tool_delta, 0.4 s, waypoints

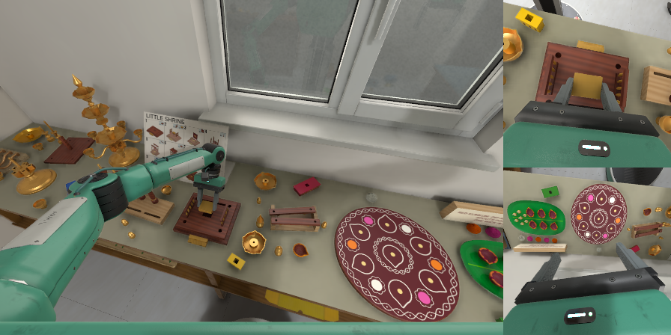R 586 256 258, 0 100 0, -100 0 0, 110. L -176 697 444, -15 82 -55, -97 0 25, 52. Base. Head 0 47. Camera 773, 0 73 68, 100 0 0

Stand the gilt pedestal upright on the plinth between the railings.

R500501500500500500500 L500499517501500501490 B500500500 E500500
